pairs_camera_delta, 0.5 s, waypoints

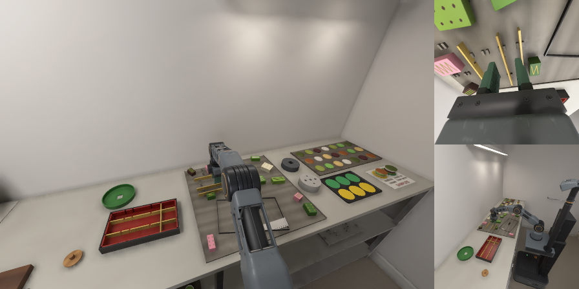R -3 185 884, -1 86 52, 27 50 -82, 32. Base. Head -18 31. Camera 691, 0 -86 -51

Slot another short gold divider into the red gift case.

position x=+11 y=+2 z=+15 rotation rx=+0.2 ry=-2.3 rz=-1.4 | base forward=+0 left=+0 turn_left=+0.0
